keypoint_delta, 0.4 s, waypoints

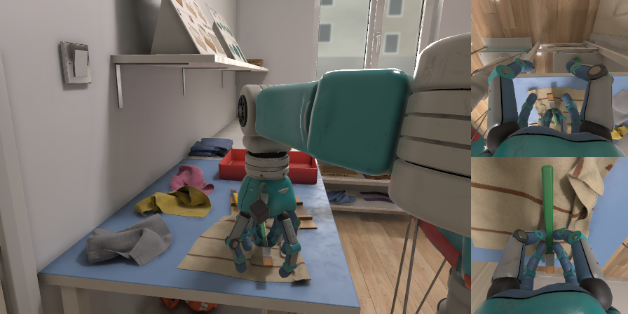R 62 327 613, -1 100 -1, 68 0 -74, 17, tips 0 -16 123, 14 0 123, 0 15 123, -15 0 123. L 44 259 434, 0 100 0, -82 0 -57, 69, tips 0 42 123, 41 0 123, 0 -41 123, -41 0 123. Base. Camera 371, 0 24 97, 100 0 0

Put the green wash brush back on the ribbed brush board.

R491460574510500483492500506t500507497i490500495m500491496r510500496 L500500500496500498504500503t500500500i500500500m500500500r499500500 B500500500
